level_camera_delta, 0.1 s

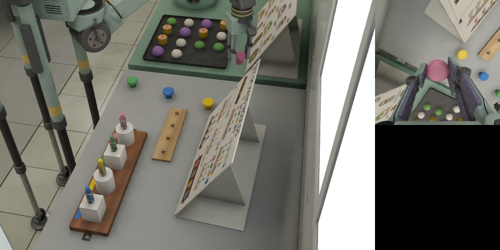R 144 869 1226, 1 100 0, -95 1 -31, 37. Base. Camera 1081, -2 69 72, 100 2 0

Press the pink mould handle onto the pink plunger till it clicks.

R445505494500505501491 B500500500
